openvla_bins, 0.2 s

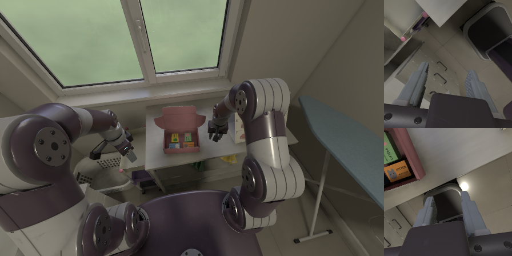R 128 48 759, 0 54 84, 100 6 -4, 40. L -281 116 605, -1 62 78, 74 53 -41, 60. Base. Camera 840, 0 -62 -78

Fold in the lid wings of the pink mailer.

128 128 128 128 128 128 108 128 128 128 128 128 128 162 134 140 120
